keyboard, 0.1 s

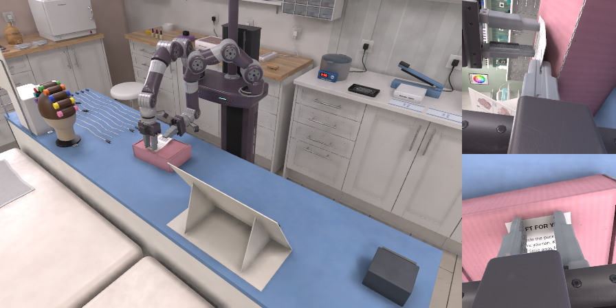R -359 776 1186, -4 100 -6, -85 0 53, 34. L -304 778 1272, -51 17 -84, 8 99 14, 0. Base. Camera 860, 1 57 82, 100 -2 0

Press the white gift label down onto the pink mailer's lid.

L> z14
